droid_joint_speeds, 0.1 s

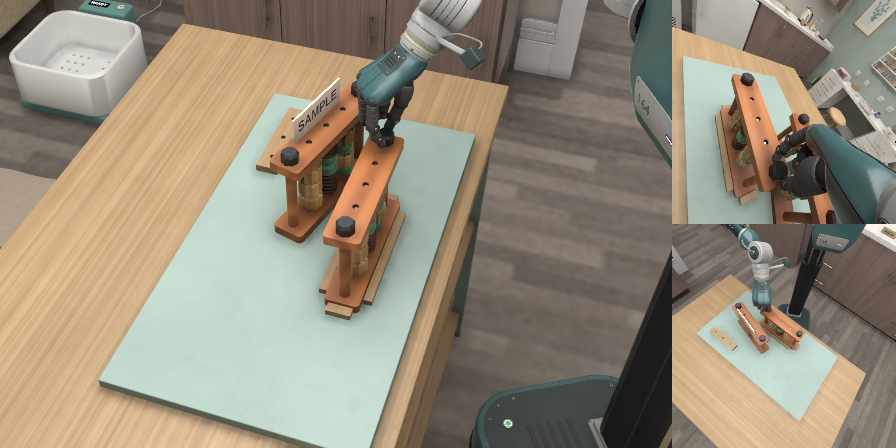R joints 90 87 -107 140 48 -54 53, 396 -228 194, 0 0 -100, 97 22 0, 3, tips 1 34 125, 29 60 125, 6 45 70, -10 42 62, -21 40 56. Torso joints 759. Base. Camera 671 771 1064, -13 -68 -72, -98 20 0

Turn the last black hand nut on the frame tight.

[0.00, 0.00, 0.00, 0.00, 0.00, 0.00, 0.00, 1.00, 0.016, 0.002, -0.008, -0.017, 0.006, 0.002, 0.000, 0.000, 0.000, 0.000, 0.000, 0.000, 0.000, 0.000, 0.000, 0.000, 0.000, 0.000, 0.00]
